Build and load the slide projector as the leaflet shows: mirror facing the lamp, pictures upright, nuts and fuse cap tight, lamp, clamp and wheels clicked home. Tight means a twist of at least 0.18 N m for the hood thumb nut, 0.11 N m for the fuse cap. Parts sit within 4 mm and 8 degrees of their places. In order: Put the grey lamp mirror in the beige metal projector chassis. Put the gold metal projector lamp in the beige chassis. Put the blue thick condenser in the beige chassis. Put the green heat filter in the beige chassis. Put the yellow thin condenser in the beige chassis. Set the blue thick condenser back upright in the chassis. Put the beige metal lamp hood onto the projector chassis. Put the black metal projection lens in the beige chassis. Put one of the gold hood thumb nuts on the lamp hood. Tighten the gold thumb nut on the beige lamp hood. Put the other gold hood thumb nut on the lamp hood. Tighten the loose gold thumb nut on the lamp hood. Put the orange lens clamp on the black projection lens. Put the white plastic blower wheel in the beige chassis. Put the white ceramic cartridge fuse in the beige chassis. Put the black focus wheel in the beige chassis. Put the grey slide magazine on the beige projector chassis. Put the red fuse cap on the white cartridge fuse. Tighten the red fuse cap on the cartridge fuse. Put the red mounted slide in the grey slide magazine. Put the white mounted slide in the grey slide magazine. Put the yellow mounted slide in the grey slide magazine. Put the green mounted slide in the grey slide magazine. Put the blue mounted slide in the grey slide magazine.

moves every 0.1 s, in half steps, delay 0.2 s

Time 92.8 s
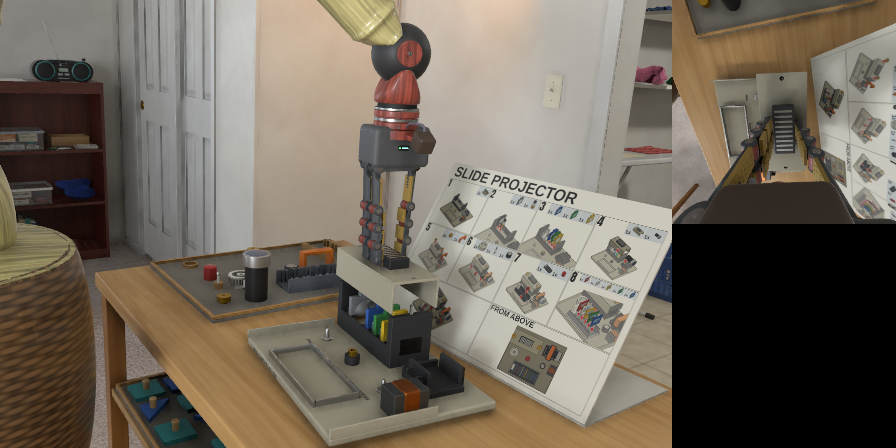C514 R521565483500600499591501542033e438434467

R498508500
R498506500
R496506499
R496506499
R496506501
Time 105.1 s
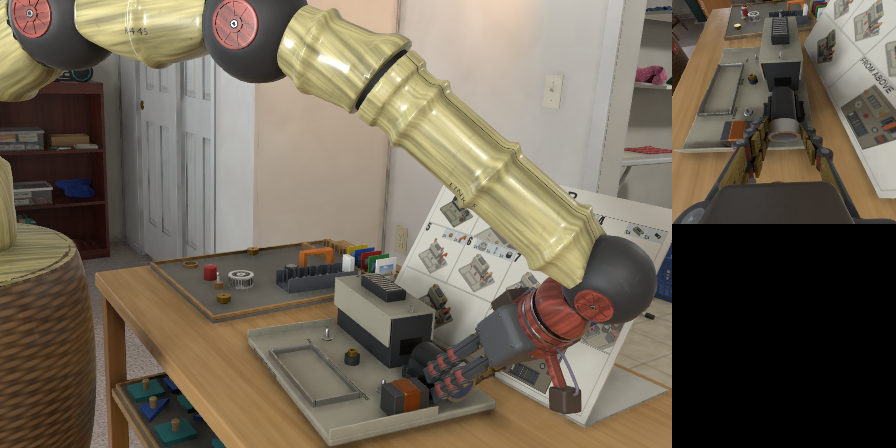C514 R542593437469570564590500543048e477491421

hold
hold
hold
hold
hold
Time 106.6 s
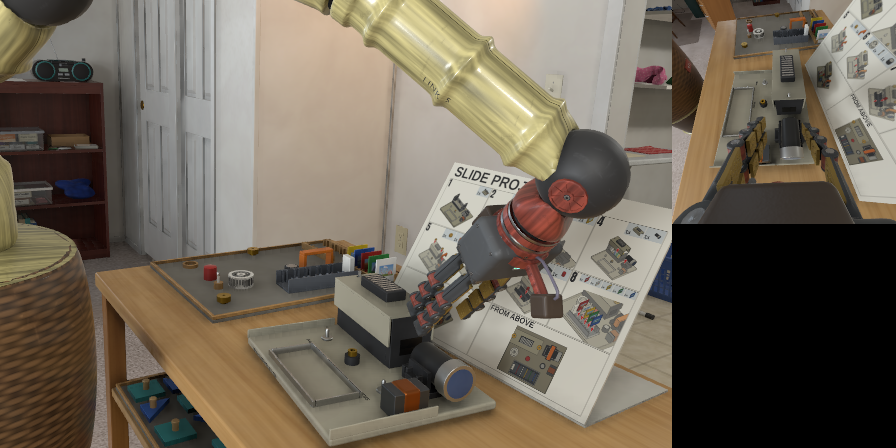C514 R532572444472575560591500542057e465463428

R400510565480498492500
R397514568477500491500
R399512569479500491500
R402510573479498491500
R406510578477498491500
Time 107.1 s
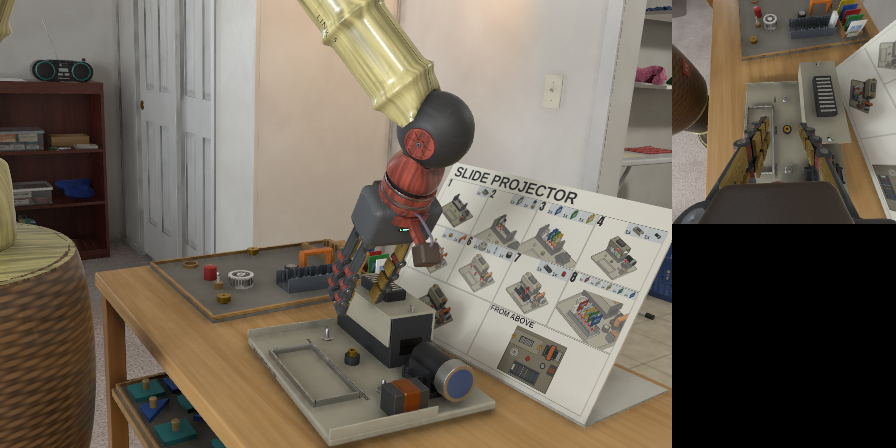C514 R508575461479586547591500542042e450444440

R411512583477498491500
R414512586477498491500
R418512589477500491500
R421510591479500491500
R424512594481500490500
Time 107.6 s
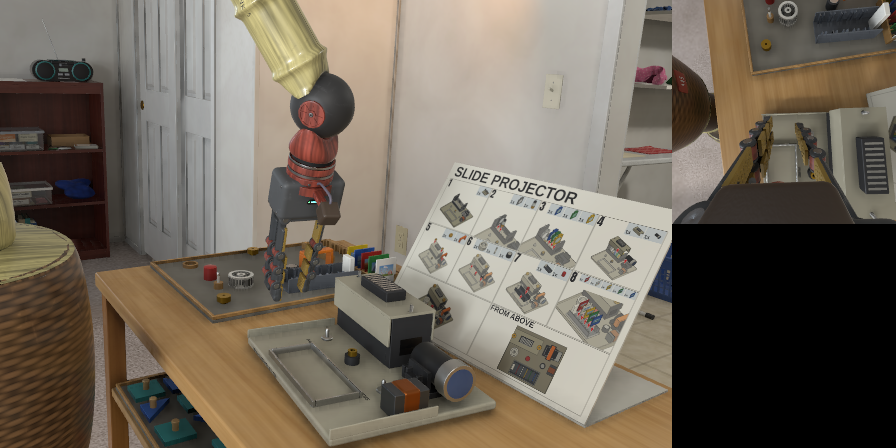C514 R482580486488596525590500543035e427430461

R429512597481500490500
R431514599482500492500
R435518598484498492500
R439530589486498493500
R448542574491500496500
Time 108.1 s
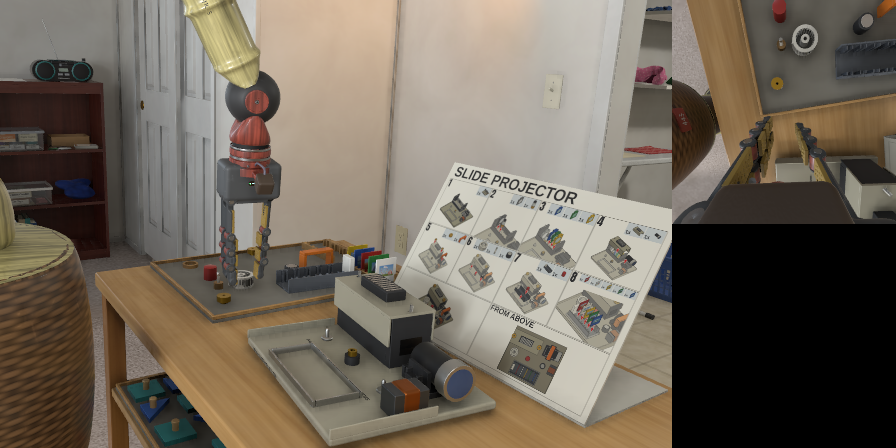C514 R462585512497600505590500543035e416427479

R466548545495500497500
R484544520498500499500
R497524503
hold
hold
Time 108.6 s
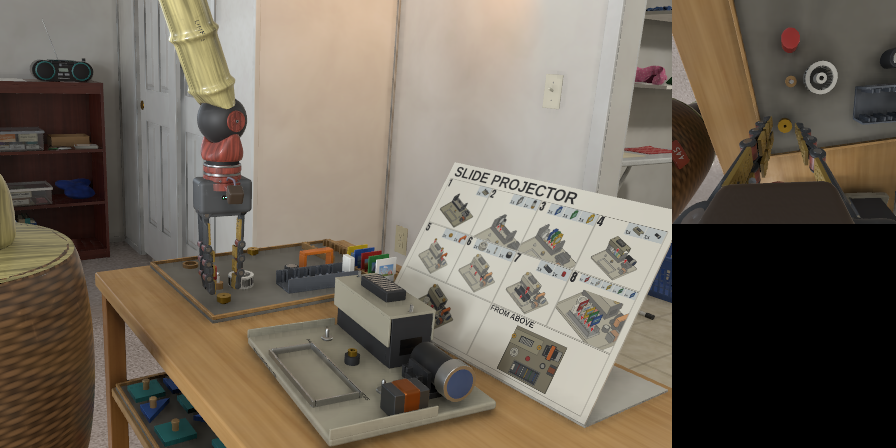C514 R454595524501600498590500543035e417433492

hold
hold
R500498498
R501498496
R503498495
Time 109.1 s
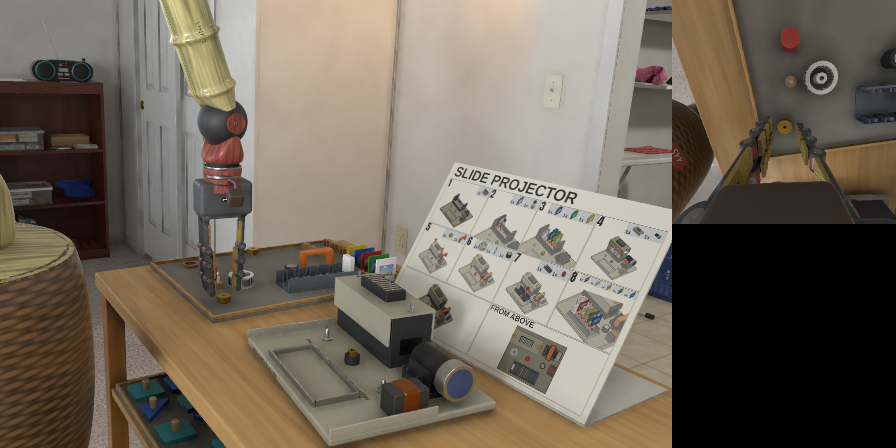C514 R454596524501600499590500543035e418433492

R503498495
hold
hold
hold
R500516498
R498532499500500502464
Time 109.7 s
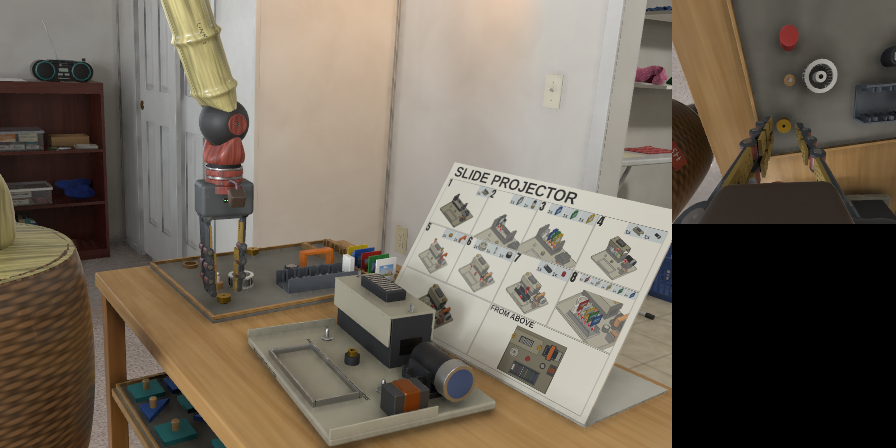C514 R455596524500600499590500543035e418434492

R497524497
R501504498
hold
hold
hold
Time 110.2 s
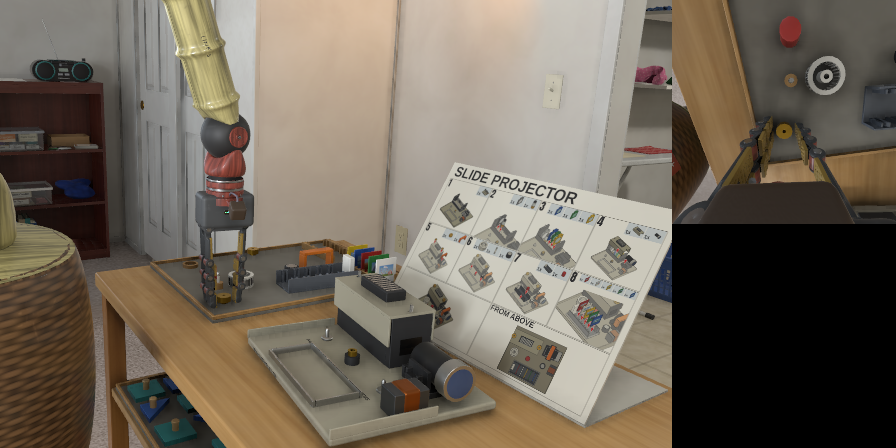C514 R455601524500600499590501543030e421437495

hold
hold
R503492495500498500500
R522472489500488500500
R548448478500478500500
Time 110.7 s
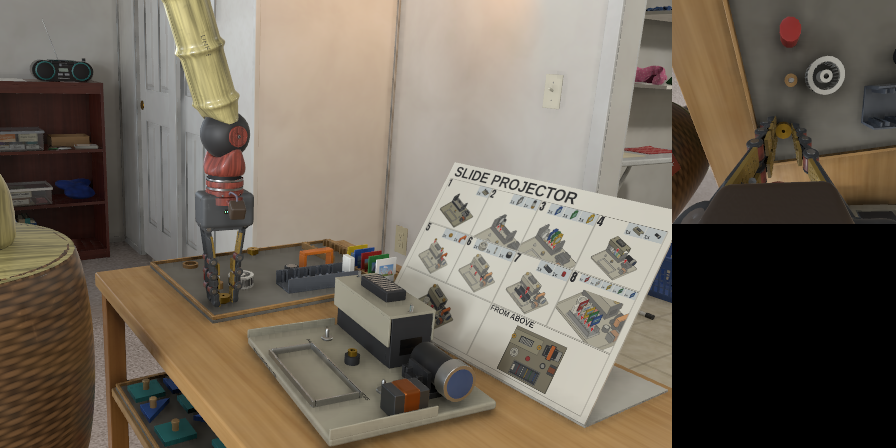C514 R455601524500600499590501543022e421437494

R578438467500462500500
R601440457500446500500
R613444455498436499500
R615444454498432499500
R611444455500430498500
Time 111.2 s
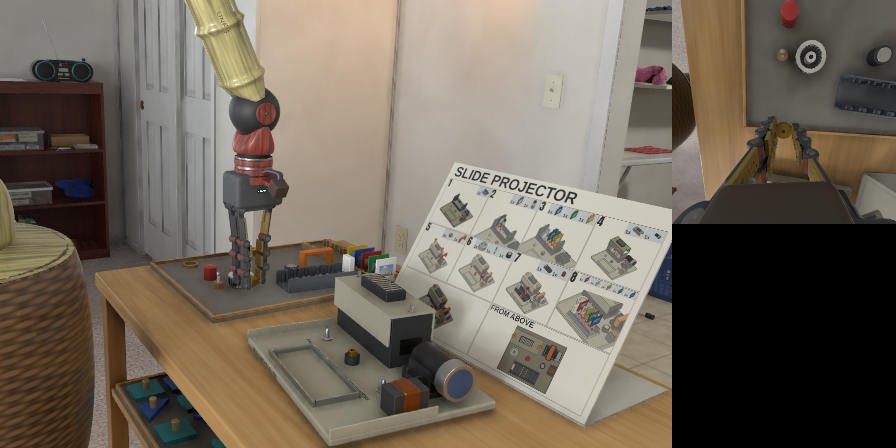C514 R474587516499600500570500571022e425431484

R609442456500430498500
R607446456500436498500
R601458459500446498500
R577486467498462499500
R550510478498478499500
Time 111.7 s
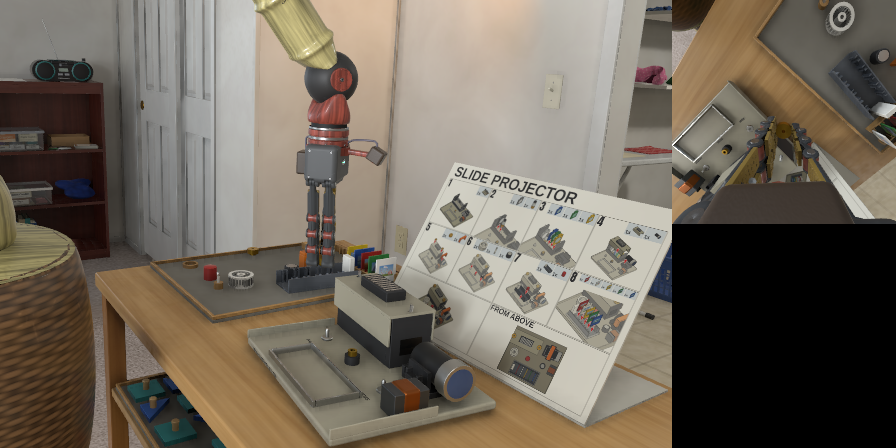C514 R504573505500600500515500599022e434432476

R522512491500490498500
R503502497
hold
hold
hold
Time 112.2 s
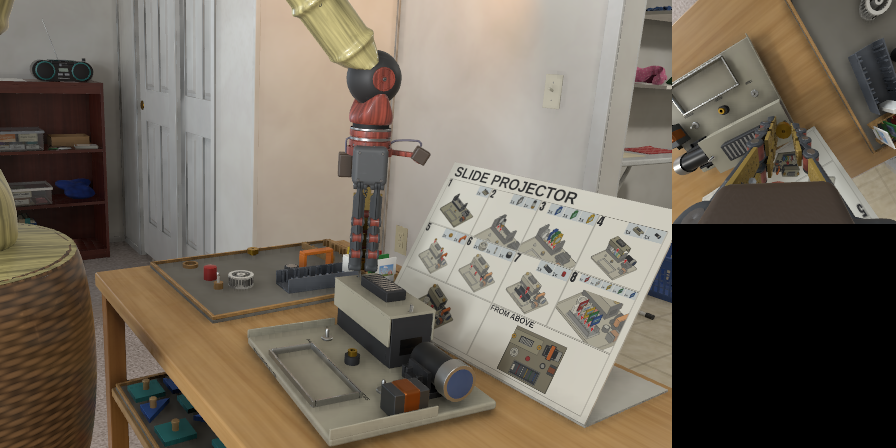C514 R513574500500600500500500600022e439435476

hold
R499498502
R497496503
hold
hold
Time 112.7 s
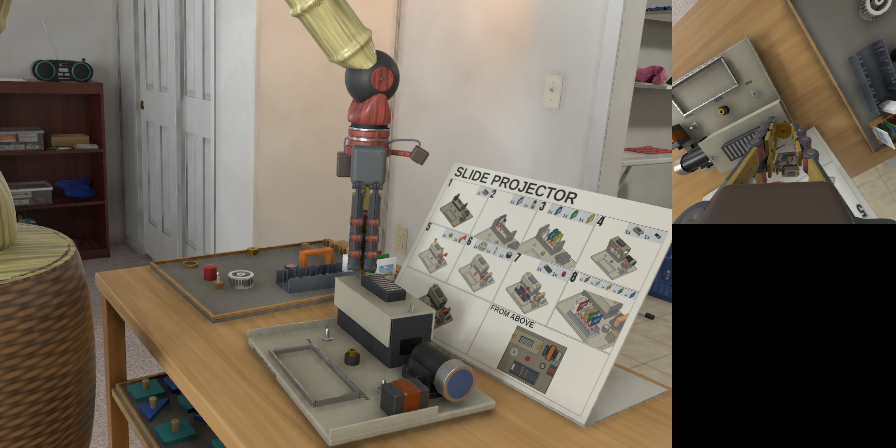C514 R513574501500600500500500600022e439435476

hold
hold
R496498499500500498500
R496500499
R496502499
R496506499
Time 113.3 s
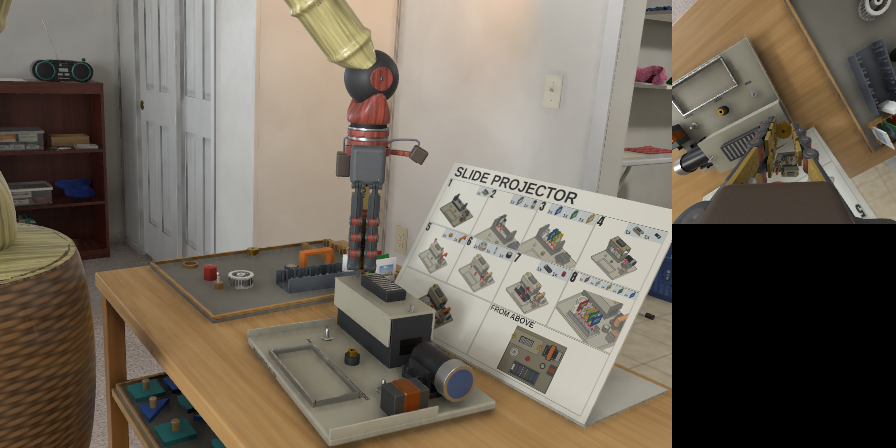C514 R513574501501600499500501600022e438435476

R498508499
R498508499
R498508499
R498508499
R498496499
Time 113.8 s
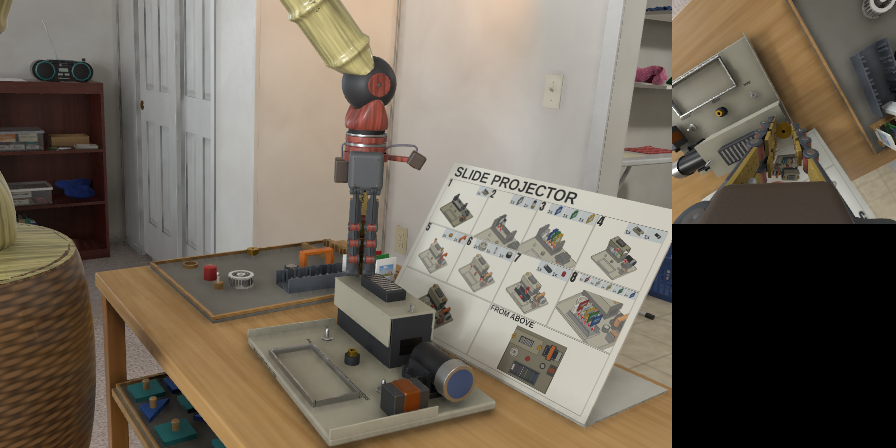C514 R513577501501600500500500600022e440436476

hold
hold
hold
hold
hold
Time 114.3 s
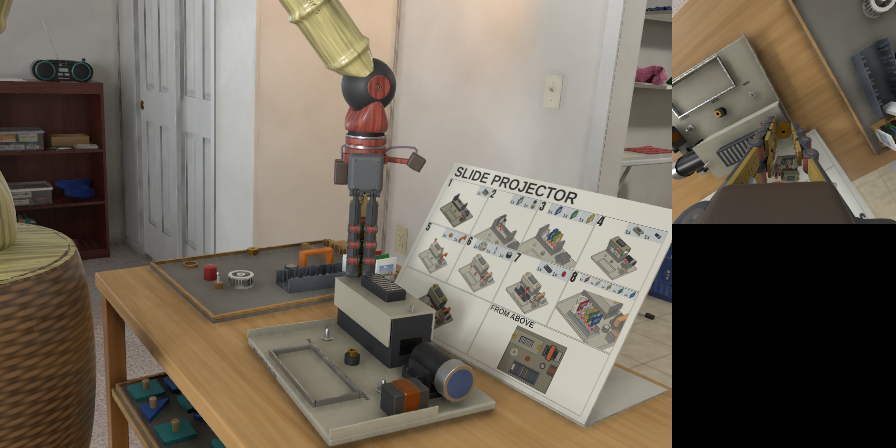C514 R513577501501600500500500600022e439436476

R497496497500550498500
R499496496500598498500
R497496497500614500500
R497498497500616500500
R497496497500618500500
R495496497500618500500
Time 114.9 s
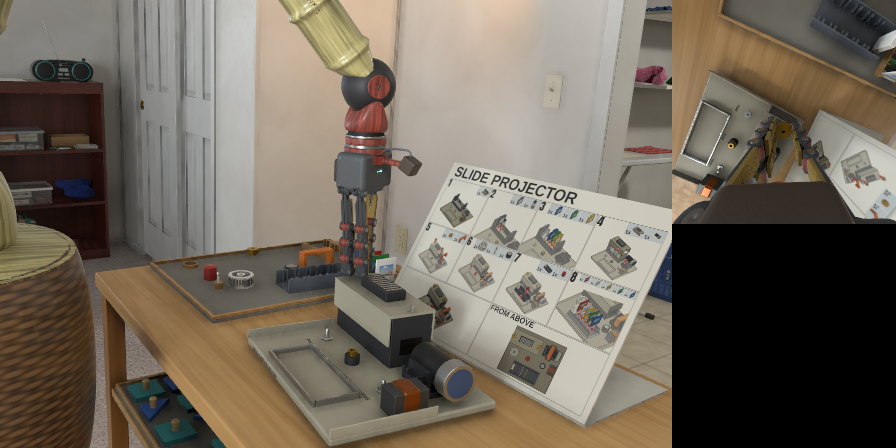C514 R513577501501600499563500577022e439436476

R495496497500618500500
R493498497500616500500
R493496497500616500500
R493496497500618500500
R494496499500618500500
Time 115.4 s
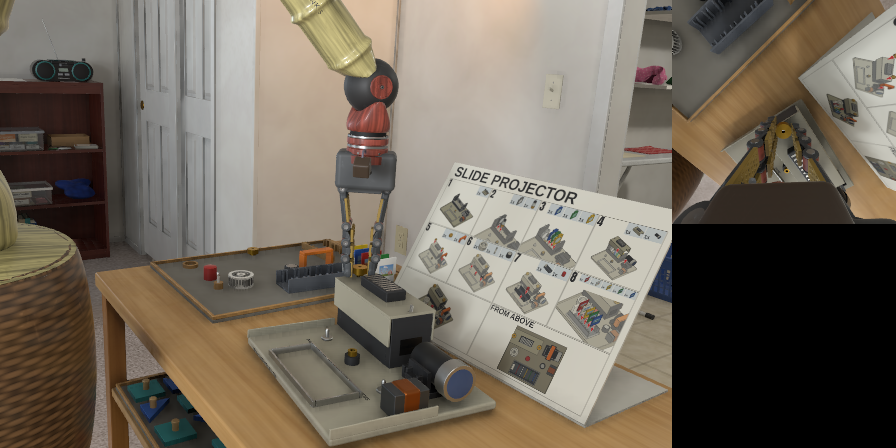C514 R513577501500600499595500469022e440436476

R494498499500618500500
R494496499500618500500
R494496501500616500500
R494496501500616500500
R494496501500618500500
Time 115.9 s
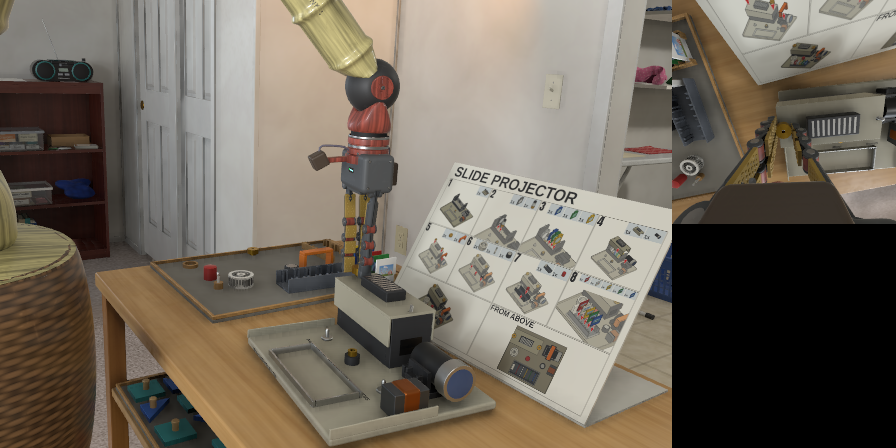C514 R513577501499600500515500401022e440437476

R496496501500618500500
R497496503500616498500
R499496502500616498500
R499496502500616500500
R499496502502616500500
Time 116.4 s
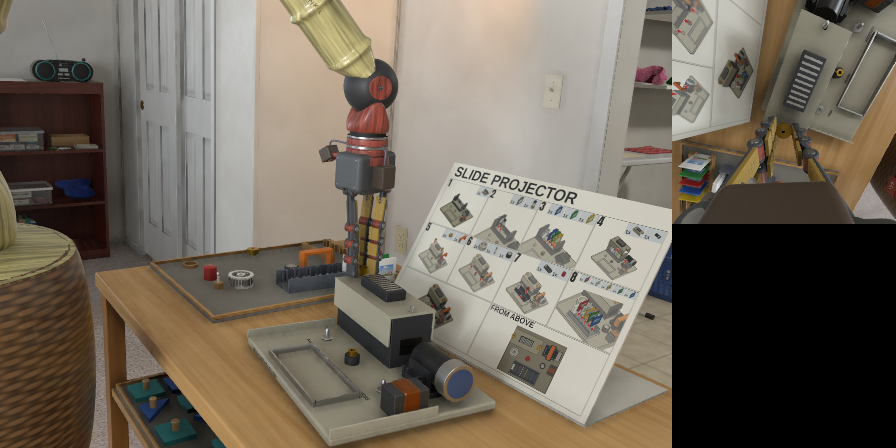C514 R513577501500600500419500442022e440436476

R500496500501616498500
R500496500500616498500
R500496500500616498500
R500496500501616498500
R500496498501608498500
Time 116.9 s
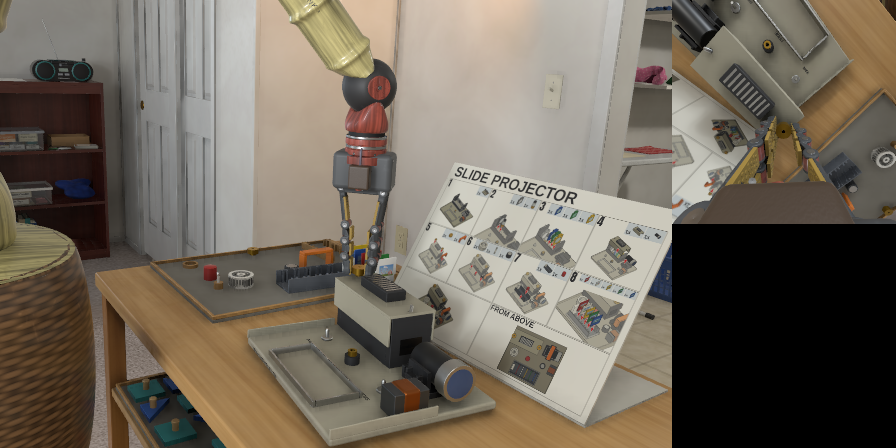C514 R513577501500600500407500536022e440436476

R501496498500566498500
R500496498500522500500
hold
R500496498500500498500
hold
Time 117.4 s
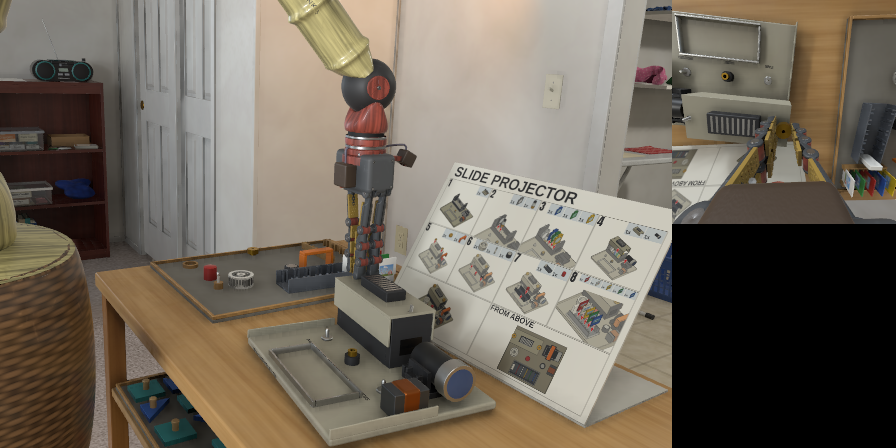C514 R513577501501600500446500584022e439436476

hold
R501496498500500500510
R501496498500500500508
hold
R500496498500498498500
R500496498
hold
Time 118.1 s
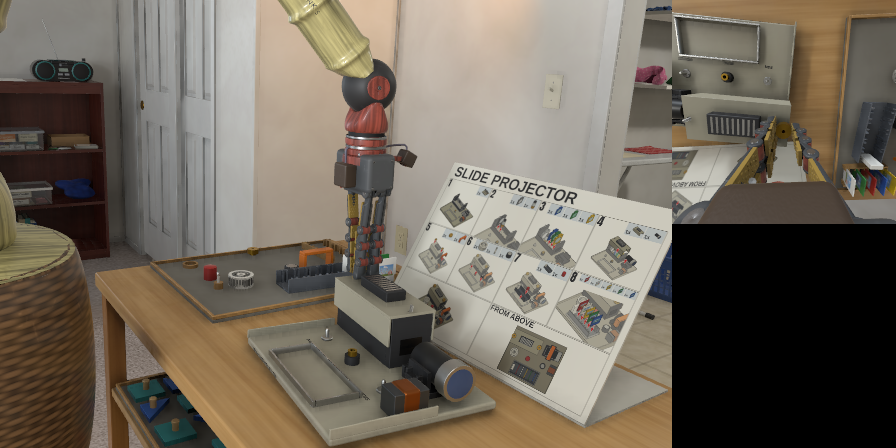C514 R513577501501600500446500584027e439436476

R496498501500492500500
R496498501500454500500
R498496500500412500500
R498496499500394500500
R496496499500392500500
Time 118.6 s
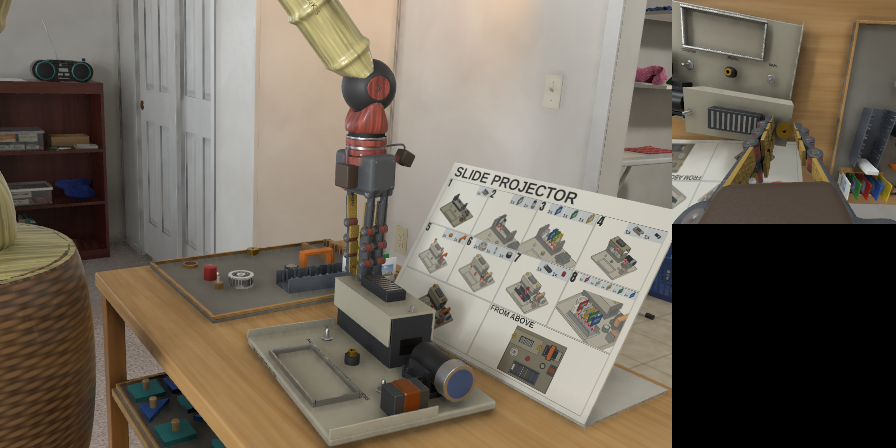C514 R513577501501600500434501575030e439436476

R496496501500390500500
R496496501500390500500
R496498501500390500500
R496498499500390500500
R498496499500392500500
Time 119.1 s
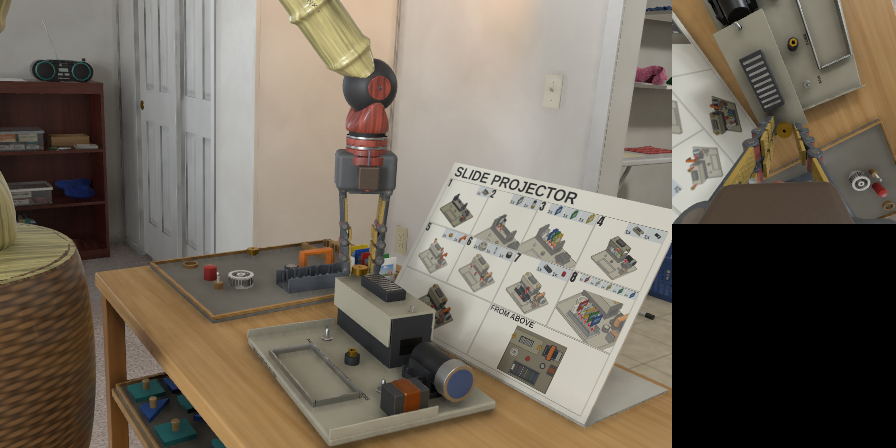C514 R513577501500600501404500473030e440436476

R498496499500392500500
R496496499498390500500
R496496499498390500500
R496496501500390500500
R498498499500392500500
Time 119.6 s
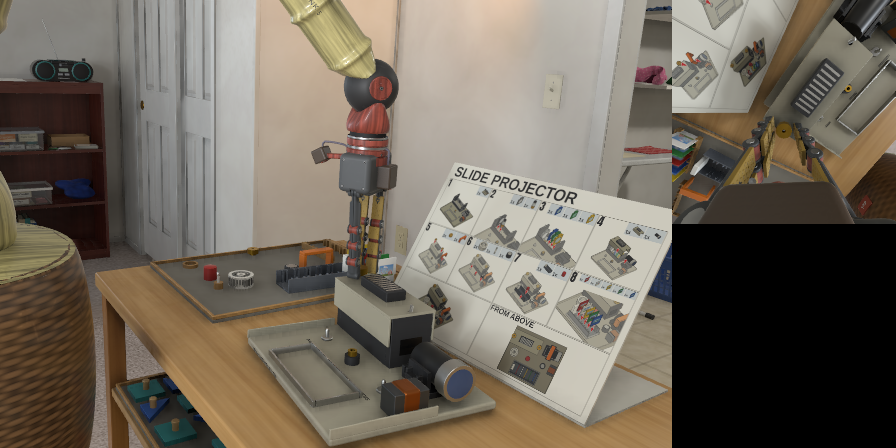C514 R512577501499600500474500403030e440437476

R498498499500392500500
R498496499500390500500
R498496499500390500500
R498496499500390500500
R498498500500390500500
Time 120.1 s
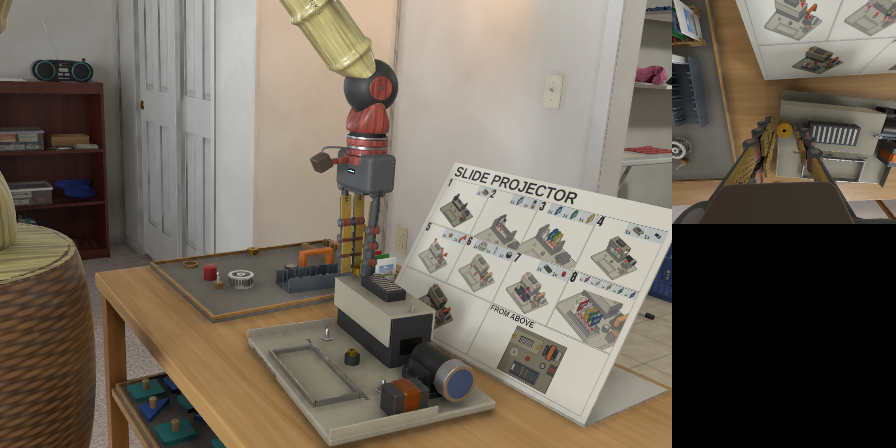C514 R512577501499600499570500429030e440437476

R498496500500392500500
R498496499500392500500
R500496498500390498500
R500498498500390498500
R498496500500390500500
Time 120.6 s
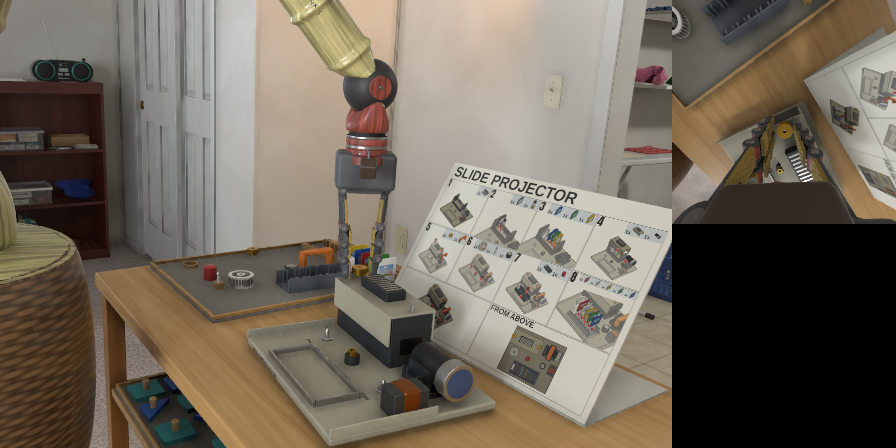C514 R513577501500600499599500513030e440437476

R498496500500392500500
R500496500500392500500
R498496500500390500500
R498496500500398500469
R498496500500436498500
